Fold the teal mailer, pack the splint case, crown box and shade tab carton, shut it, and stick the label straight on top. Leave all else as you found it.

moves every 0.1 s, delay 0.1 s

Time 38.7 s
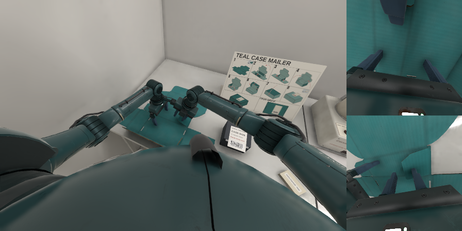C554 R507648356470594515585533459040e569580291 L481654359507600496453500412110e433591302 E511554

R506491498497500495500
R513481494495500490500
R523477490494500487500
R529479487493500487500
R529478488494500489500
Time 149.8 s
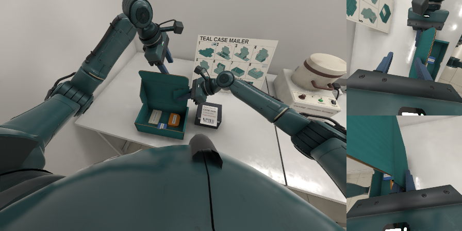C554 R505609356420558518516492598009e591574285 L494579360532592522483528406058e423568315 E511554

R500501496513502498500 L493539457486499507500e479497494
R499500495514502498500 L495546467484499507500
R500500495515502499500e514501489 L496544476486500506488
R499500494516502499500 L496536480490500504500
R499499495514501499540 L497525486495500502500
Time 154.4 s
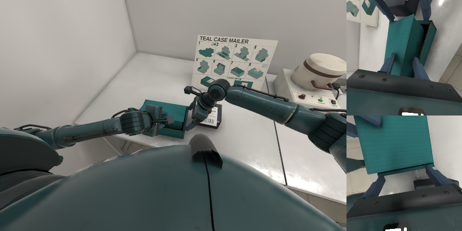C554 R517625338460591509519498598110e596567287 L488619332534575557484565425047e397584286 E511554

R502505498499499499500 L498505498488500503500
R516496495503499498500 L498505497486501503500
R531487490509500496460 L498505496485501503500
R534484490520501493460 L498504495484501504503
R526490489528501491460 L499503495483500504500
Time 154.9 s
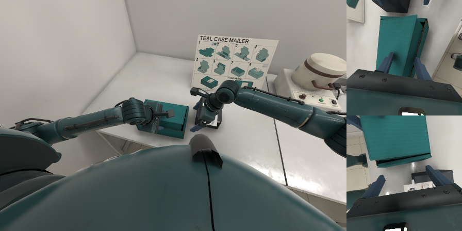C554 R527621335466591523519483597101e606564280 L487621330530588538481544412059e399582291 E511554

R518496489531500490460 L499503496482500504500
R515497490532500489460 L499503496482500504500
R515497491533501489460 L500503497484500504500
R515496491533501489460 L500504497487500503500
R514495490533501489465 L500505497488500502500
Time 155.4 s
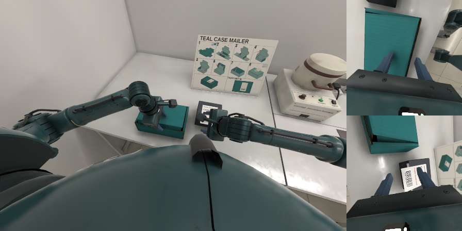C554 R535619329482569570511431571056e615570265 L487622328524597511479516404058e404581297 E511554

R514494489533501489500 L500506498488500502500
R514493488533502489500e501520471 L500509499490500503500
R513493488532502490500e499517476 L500511499493500502500
R507496492521500494500 L500510499496500501500
L499505501498500500537
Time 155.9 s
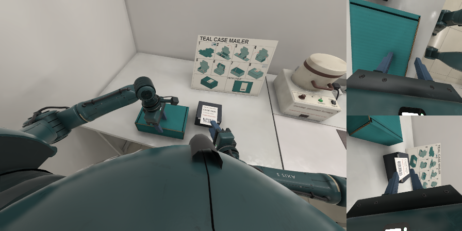C554 R541616323491529595499404529030e615579254 L487626328521598496479501402058e408581299 E511554

R501499501502500499500 L493489506499500499500
L485474515499500497500
L474474526499500494500
L466487534498500492500
L461496539498500491500
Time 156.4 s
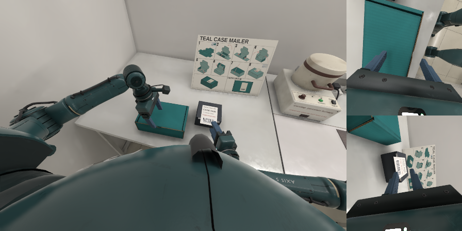C554 R542616323491526596497403526030e615580252 L477618337528596494479500402095e401576298 E511554

L460497540498500491500
L460497540498500491500
L463496538499500492500
L476498524499500495500
L491500508500500498500
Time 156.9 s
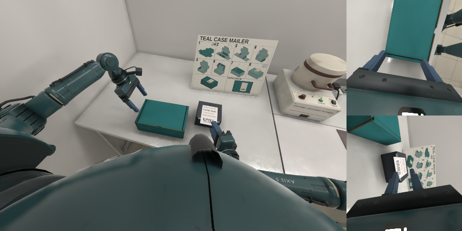C554 R542616323491526596497403526030e615580252 L459616355541591491478500402095e396571297 E511554

hold
hold
L500500500
hold
R499506503500501500500
R498517509500502500500
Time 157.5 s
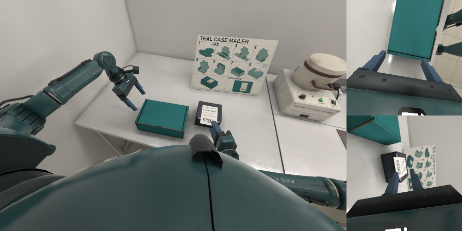C554 R542616323491526596497403526030e615580252 L458616356541591491478500402095e396571297 E511554

R498522516500502500500
R498520522500502500500
R498513519499501500470
R499506510
hold
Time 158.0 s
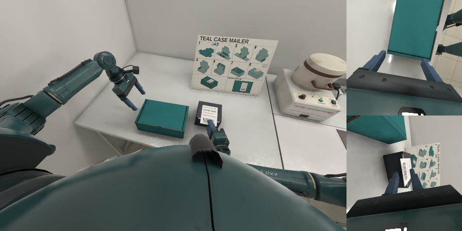C554 R541625332494526596498403526021e610584256 L458616355541591491478500402095e396571297 E511554

R500500500500500500500
hold
hold
R500499498
R499490497
